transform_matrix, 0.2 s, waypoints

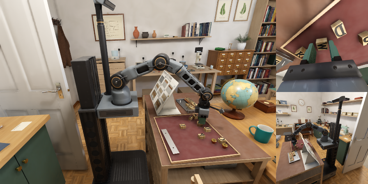R 595 -179 51, 0 0 -100, -36 -93 0, 40. Base. Camera 153 -907 574, 3 93 -38, 100 -5 -3
matrix: 0.933 -0.360 0.003 0.595 -0.360 -0.933 -0.003 -0.179 0.004 0.002 -1.000 0.051; gripper: 0.040
base: 0.000 0.000 0.000

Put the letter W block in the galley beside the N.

matrix: 0.933 -0.360 0.003 0.595 -0.360 -0.933 -0.003 -0.179 0.004 0.002 -1.000 0.039
